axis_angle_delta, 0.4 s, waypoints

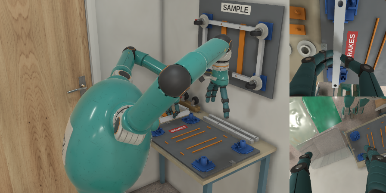R 366 -242 1191, 0 0 -100, 0 100 0, 126, tips 0 -75 146, 12 74 147, -12 74 147. L 361 346 883, 0 3 -100, 36 -93 -3, 14, tips 0 14 144, 12 -17 146, -12 -17 146. Base. Camera -112 -1285 1691, 17 91 -38, 98 -20 -3

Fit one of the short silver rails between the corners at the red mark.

right position: 0.0 0.0 0.0
left position: 0.1 -0.1 -0.6; rotation: 0.99 -0.10 0.04 1.5; gripper: 0.1; thumb: 0.0 -2.6 -1.4; index: 0.0 2.2 -1.0; middle: 0.0 2.2 -1.0
